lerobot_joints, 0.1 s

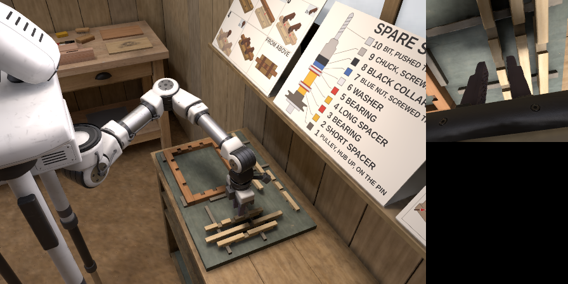R joints -34 101 98 113 83 78 105, 663 -165 882, 0 1 -100, -4 -100 -1, 27. Torso joints 630. Base. Camera 271 -795 1770, 33 70 -63, 90 -43 0
{"j1.pos": -34.1, "j2.pos": 101.4, "j3.pos": 98.4, "j4.pos": 113.2, "j5.pos": 82.8, "j6.pos": 78.3, "j7.pos": 105.1, "grip.pos": 24, "t1.pos": 630.1, "forward.pos": 0.0, "left.pos": 0.0, "turn_left.pos": 0.0}

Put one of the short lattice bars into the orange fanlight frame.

{"j1.pos": -34.4, "j2.pos": 101.0, "j3.pos": 98.7, "j4.pos": 113.3, "j5.pos": 83.2, "j6.pos": 77.9, "j7.pos": 105.2, "grip.pos": 24, "t1.pos": 629.9, "forward.pos": -0.2, "left.pos": -0.1, "turn_left.pos": 0.0}
